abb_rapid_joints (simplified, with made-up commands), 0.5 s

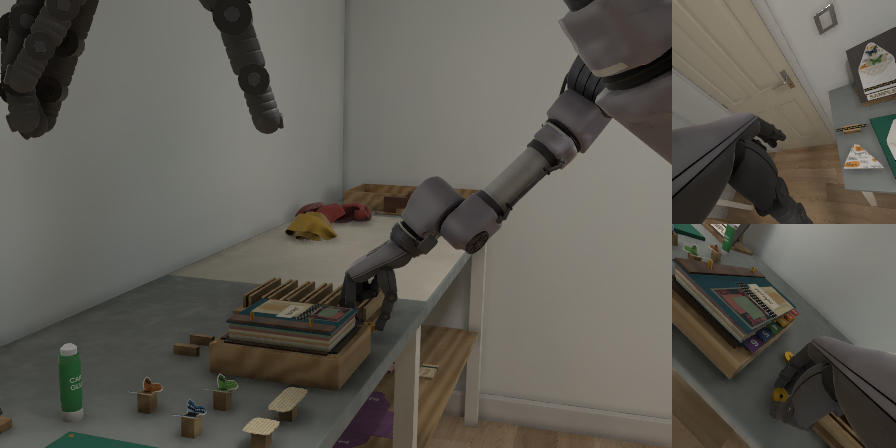R joints -40 36 86 -7 -15 57, 218 -523 29, 0 0 -100, 94 -35 0, 16, tips 15 29 125, 22 60 126, 5 61 125, -11 40 59, -27 38 54. L joints 26 16 116 -164 104 -172, 527 210 393, 0 -1 -100, -100 0 0, 96, tips 15 12 123, 26 -105 124, 5 -106 125, -16 -106 122, -40 -102 103. Torso joints 714. Base. Camera 515 620 407, -20 -96 -18, -98 20 1
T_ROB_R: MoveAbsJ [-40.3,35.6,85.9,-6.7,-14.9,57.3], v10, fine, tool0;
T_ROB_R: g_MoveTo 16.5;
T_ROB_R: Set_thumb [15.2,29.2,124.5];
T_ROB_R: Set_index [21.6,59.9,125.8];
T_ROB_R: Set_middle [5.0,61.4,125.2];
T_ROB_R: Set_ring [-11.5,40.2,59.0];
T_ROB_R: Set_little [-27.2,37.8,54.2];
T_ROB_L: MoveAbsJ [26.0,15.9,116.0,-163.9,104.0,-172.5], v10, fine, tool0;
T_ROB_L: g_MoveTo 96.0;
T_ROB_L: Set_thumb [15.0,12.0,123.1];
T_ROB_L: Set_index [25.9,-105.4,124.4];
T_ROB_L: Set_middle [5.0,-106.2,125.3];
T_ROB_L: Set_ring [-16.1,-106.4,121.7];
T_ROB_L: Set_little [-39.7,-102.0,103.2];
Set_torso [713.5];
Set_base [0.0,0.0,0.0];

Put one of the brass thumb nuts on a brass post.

T_ROB_R: MoveAbsJ [-53.0,51.1,101.7,-13.9,-19.5,75.6], v200, fine, tool0;
T_ROB_R: g_MoveTo 1.7;
T_ROB_R: Set_thumb [17.1,46.7,119.5];
T_ROB_R: Set_index [20.6,49.9,122.7];
T_ROB_R: Set_middle [5.0,54.1,122.2];
T_ROB_R: Set_ring [-11.6,41.9,55.8];
T_ROB_R: Set_little [-27.3,39.3,51.6];
T_ROB_L: MoveAbsJ [26.1,16.0,116.0,-163.8,104.0,-172.5], v10, fine, tool0;
Set_base [-0.1,-0.2,0.0];
